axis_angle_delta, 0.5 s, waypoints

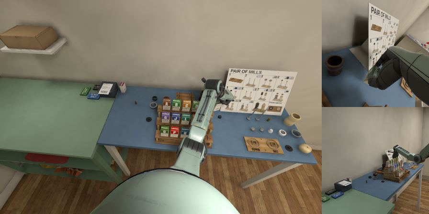R 744 -320 116, 13 0 -99, 37 -93 5, 25, tips 20 26 149, 20 86 150, 8 54 76, -14 51 68. Base. Head 5 50. Camera 107 6 808, 64 5 -77, 8 -100 0

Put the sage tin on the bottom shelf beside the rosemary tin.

position: -5.5 -1.9 2.0; rotation: 0.03 0.00 1.00 22.0; gripper: 0.9; thumb: 0.1 1.6 -0.3; index: 0.2 -1.6 -0.3; middle: 0.0 0.0 0.0; ring: 0.0 -0.1 0.0
base: 0.0 0.0 0.0
